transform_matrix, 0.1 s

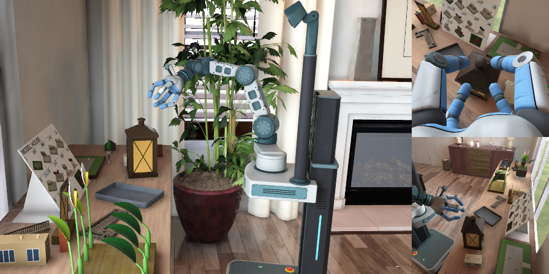R 606 -28 344, 57 59 -57, 23 -78 -58, 58, tips 0 -38 158, 38 0 157, 0 39 158, -39 0 158. Base. Camera 105 1927 673, 13 -96 -24, -99 -14 3
matrix: 0.790 0.227 0.570 0.606 -0.200 -0.783 0.590 -0.028 0.580 -0.580 -0.572 0.344; gripper: 0.058; thumb: 0.000 -0.038 0.158; index: 0.038 0.000 0.157; middle: 0.000 0.039 0.158; ring: -0.039 0.000 0.158
base: 0.000 0.000 0.000

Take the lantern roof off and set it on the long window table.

matrix: 0.790 0.227 0.570 0.615 -0.200 -0.783 0.590 -0.018 0.580 -0.579 -0.573 0.332; index: 0.038 0.000 0.158
